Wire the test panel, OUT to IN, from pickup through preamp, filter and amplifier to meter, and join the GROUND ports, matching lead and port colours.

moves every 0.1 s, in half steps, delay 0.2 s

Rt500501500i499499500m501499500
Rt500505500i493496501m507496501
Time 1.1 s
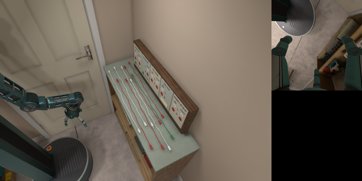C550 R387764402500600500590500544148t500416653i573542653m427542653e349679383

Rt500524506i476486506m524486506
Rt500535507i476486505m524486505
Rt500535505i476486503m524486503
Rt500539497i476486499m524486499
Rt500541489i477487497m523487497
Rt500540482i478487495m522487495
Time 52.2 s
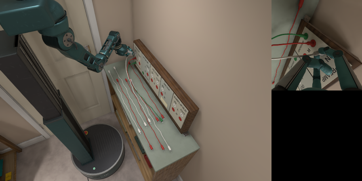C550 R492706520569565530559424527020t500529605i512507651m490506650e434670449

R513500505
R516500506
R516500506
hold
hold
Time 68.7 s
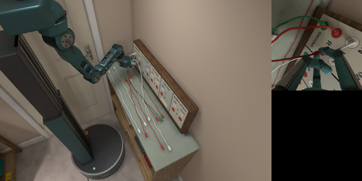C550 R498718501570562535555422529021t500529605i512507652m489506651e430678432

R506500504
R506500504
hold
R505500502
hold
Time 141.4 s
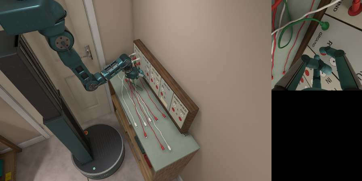C550 R511718468569565531560424527026t500529606i515509652m485509652e428680419

R482470460500518500500
R491488432500534500500
R508512411500548500500
R522530402500556500500
R534538401499560498500
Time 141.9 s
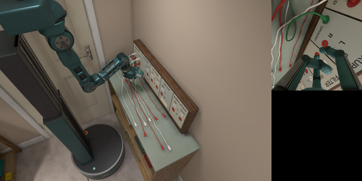C550 R508713460572566523562424520026t500529606i515509652m485509652e424681417

R540538403499560498500
R544538403499562498500
R544538403500562500500
R543538401500560500500
R541538400500560500500
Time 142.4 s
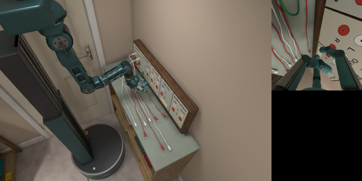C550 R517722434574565484563424486026t500529606i515509652m485509652e425681415

R541538400497560499500
R542538402497560499500
R539542410500554500500
R531546422500546500500
R519546450500530500500
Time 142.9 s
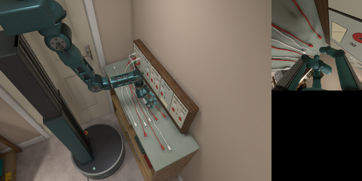C550 R528733404553564444545423454026t500529606i515509652m485509652e443677416

R509540476500514500500
R501526493
hold
R500500500500500500500
hold
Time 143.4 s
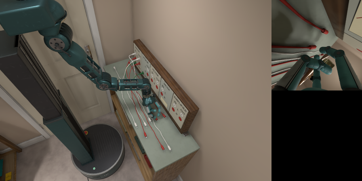C550 R531743395541564435535423446026t500529606i515509652m485509652e451674415

hold
hold
R499516503502498499500
R499532503
R499536503501498502500
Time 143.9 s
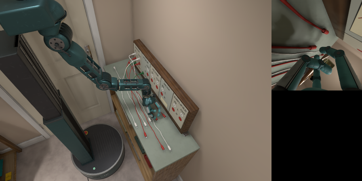C550 R532743395541564435535423446026t500529606i515509652m485509652e451674415

R501532502501498502500
R501526502
R500518500
R497518499i501501501
Ri502501502
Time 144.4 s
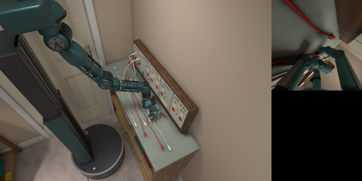C550 R532749395542564436536424446026t500529606i515508652m484509652e454672416

Ri503501503
Rt500500501
Ri492495501m509495500
Ri480489488m518490491
Ri481489487
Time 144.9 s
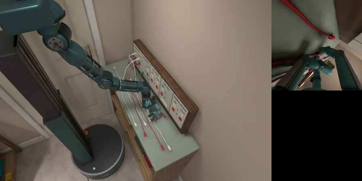C550 R532749395543564436535423447026t500530606i514508652m484509653e454672416

hold
hold
hold
hold
Rt500500499
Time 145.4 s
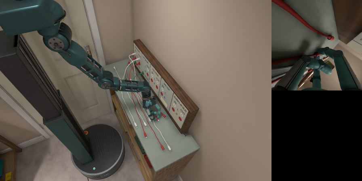C550 R533749395543563436535423447021t500530607i511506650m487508652e455672416

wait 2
R491514500
R491510500
R491504500t500500501
R491498500
R493488499
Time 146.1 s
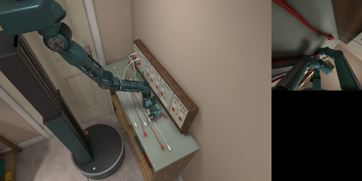C550 R533749395543564436535423447021t500530606i511506650m487508652e455672416

R496480500
R500484500i484491489
R500494500t500500499i483490489
hold
R500500500
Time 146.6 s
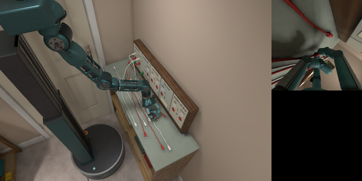C550 R531747395542565437537424446021t500530607i510506650m487508652e452673415

R498498501
R496480506500498500500
R492462517500494500500
R481452541500480500500
R470452564500464500500
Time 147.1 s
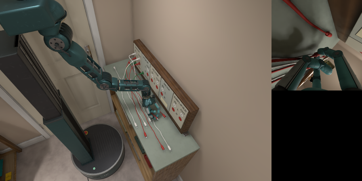C550 R531744396542565437537424446021t500530606i510506650m487508652e449674415

R463456583500452500500
R460462592500444500500
R460468597500440500500
R460470597500440500500
R459470595500442500500
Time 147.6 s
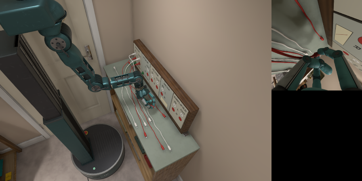C550 R525733413560565454552424460021t500529606i510506650m487508652e435679416

R459470595500442500500
R459470593500442500500
R460468592500442500500
R465468593500440500500
R470470595500442500500
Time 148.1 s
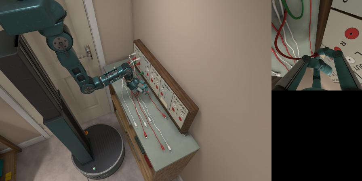C550 R513724441575565494565424496021t500530606i510506650m487508652e422681414

R481474590500448500500
R498480582501456502500
R514492560501470502500
R526500539502484499500
R521504517
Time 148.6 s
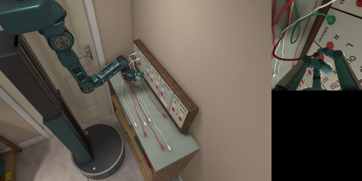C550 R508718463571566526561425523021t500529606i510506650m487508652e424681417

R508502503500500500500
hold
hold
R500500500
hold
